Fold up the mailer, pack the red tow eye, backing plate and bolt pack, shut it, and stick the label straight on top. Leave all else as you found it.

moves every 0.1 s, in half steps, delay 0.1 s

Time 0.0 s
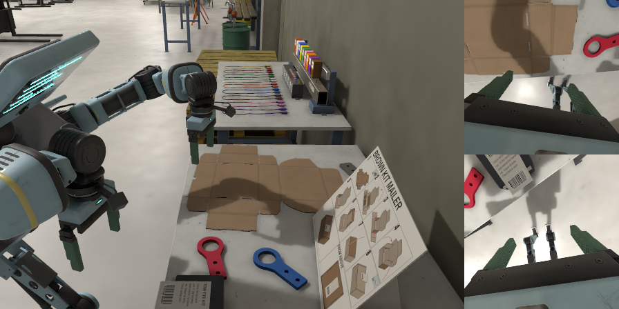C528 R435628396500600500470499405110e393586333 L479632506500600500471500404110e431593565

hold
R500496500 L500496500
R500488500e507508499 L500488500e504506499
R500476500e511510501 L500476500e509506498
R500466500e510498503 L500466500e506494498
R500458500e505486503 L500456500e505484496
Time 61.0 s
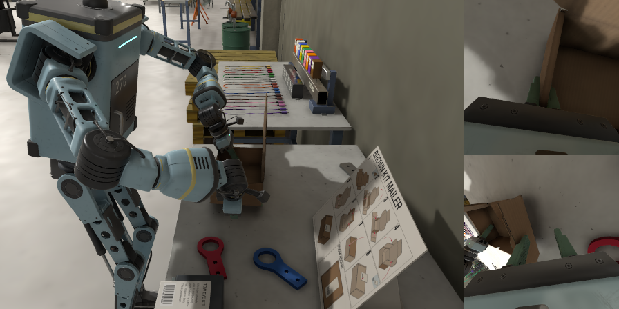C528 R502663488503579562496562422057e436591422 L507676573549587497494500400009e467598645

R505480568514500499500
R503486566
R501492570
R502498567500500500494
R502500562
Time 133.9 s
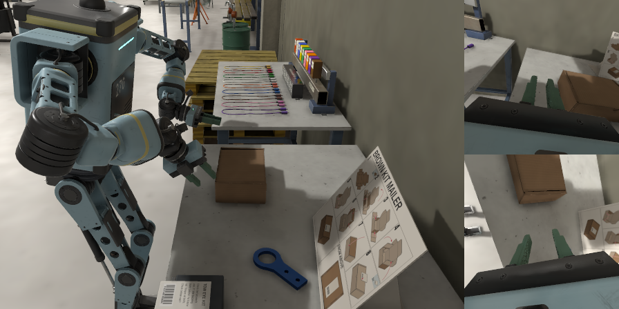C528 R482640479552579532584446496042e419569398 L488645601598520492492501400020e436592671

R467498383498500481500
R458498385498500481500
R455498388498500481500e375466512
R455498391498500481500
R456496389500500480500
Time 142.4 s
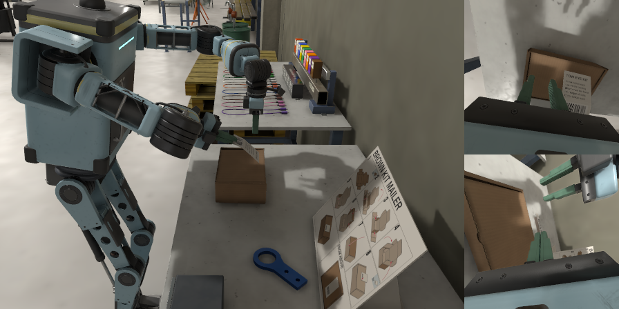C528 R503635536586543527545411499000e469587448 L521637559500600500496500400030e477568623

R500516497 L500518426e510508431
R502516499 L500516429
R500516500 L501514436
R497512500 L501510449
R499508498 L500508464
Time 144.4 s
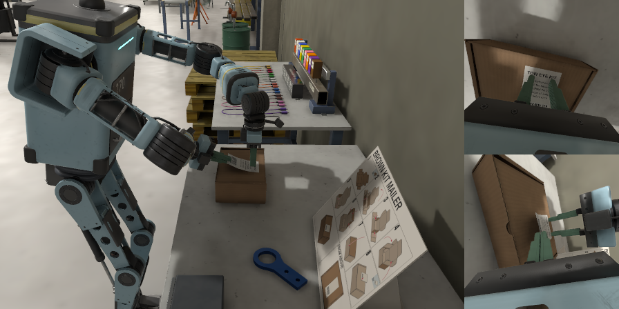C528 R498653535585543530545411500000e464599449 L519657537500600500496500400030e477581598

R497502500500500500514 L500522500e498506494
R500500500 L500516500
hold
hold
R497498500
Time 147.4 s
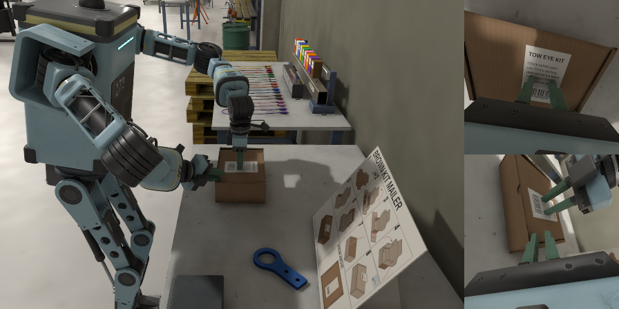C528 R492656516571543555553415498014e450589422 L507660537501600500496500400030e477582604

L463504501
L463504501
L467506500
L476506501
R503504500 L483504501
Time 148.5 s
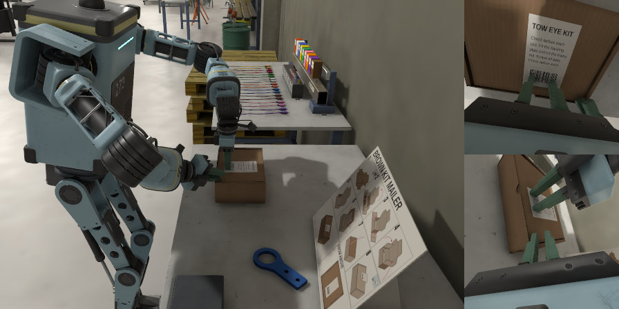C528 R491657516571543555553415498014e450589422 L497660538501600500496500400030e476583609

R495442484 L496440518
R483436465500500500526e459462451 L487434535500500500510
R472446445e436464438 L478446556
R467462432 L470462569
R465470426 L468470576e485474578
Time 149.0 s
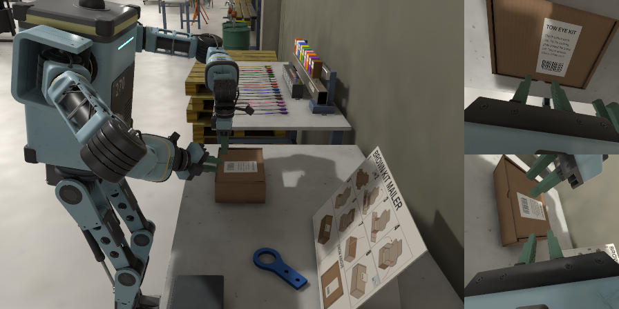C528 R488643509571543555553415498029e442580412 L494647545501600500496500400040e477575619

R466470427e393472441 L468470573e481472576
R473478443e408480458 L474478558
R479486460 L482486539
R491494482 L493494521
R499498496
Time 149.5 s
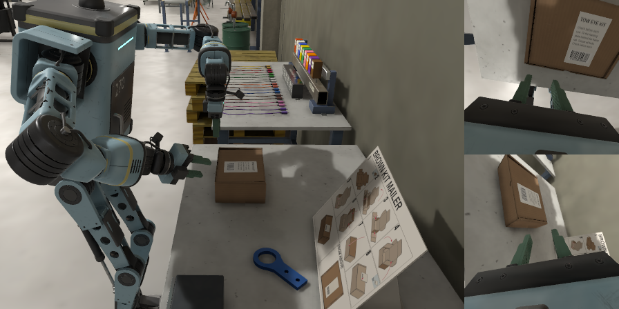C528 R480636492571543555553415498040e418573399 L486640562501600500496500400040e472570637

hold
L500500500
hold
hold
hold
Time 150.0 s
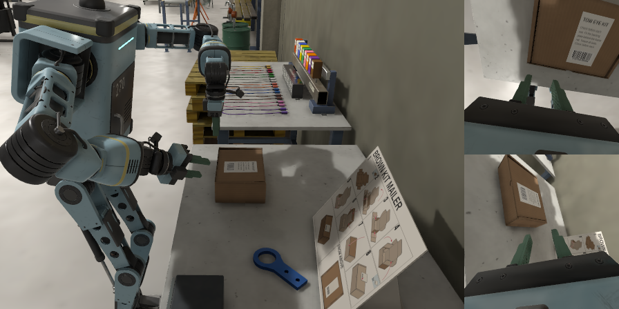C528 R480635491571543555553415498040e417573399 L486639563500600500496500400040e472570637

hold
hold
hold
hold
hold
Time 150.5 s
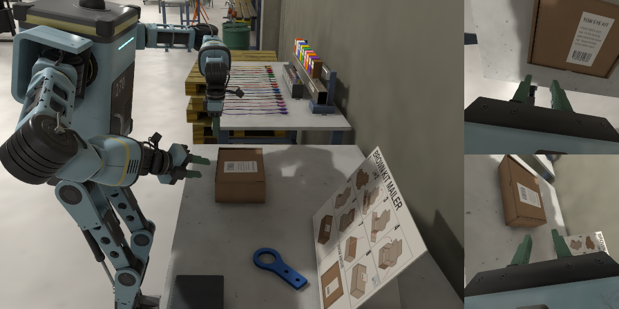C528 R480636491571543555553415498040e417573399 L486639563500600500496500400040e472570637

done
